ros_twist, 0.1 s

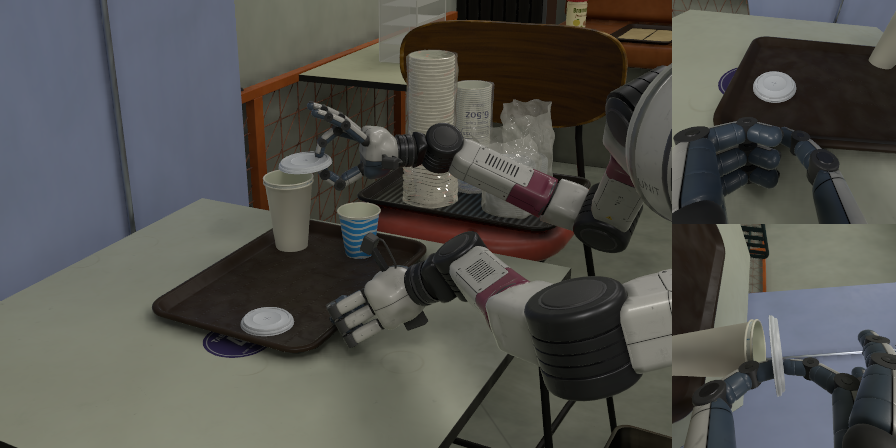R 530 -658 173, 100 -7 2, -2 1 100, 0, tips 0 -13 129, 23 86 140, 0 5 131, -23 86 140. L 582 -321 32, 61 -60 -53, -70 -71 0, 0, tips 0 0 145, 23 -11 108, 0 -11 108, -23 -11 108. Camera 870 787 648, -23 -90 -38, -96 26 -3

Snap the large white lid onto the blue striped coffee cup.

right_twist: {linear: {x: 0.001, y: -0.003, z: -0.005}, angular: {x: -0.02, y: -0.03, z: 0.00}}
right_gripper: {position: 0.000}
right_thumb: {thumb_x: 0.000, thumb_y: 0.000, thumb_z: 0.000}
right_index: {index_x: 0.000, index_y: 0.000, index_z: 0.000}
right_middle: {middle_x: 0.000, middle_y: 0.000, middle_z: 0.000}
right_ring: {ring_x: 0.000, ring_y: 0.000, ring_z: 0.000}
left_twist: {linear: {x: 0.000, y: 0.000, z: 0.000}, angular: {x: 0.00, y: 0.00, z: 0.00}}
left_gripper: {position: 0.000}
left_thumb: {thumb_x: 0.000, thumb_y: 0.000, thumb_z: 0.000}
left_index: {index_x: 0.000, index_y: 0.000, index_z: 0.000}
left_middle: {middle_x: 0.000, middle_y: 0.000, middle_z: 0.000}
left_ring: {ring_x: 0.000, ring_y: 0.000, ring_z: 0.000}
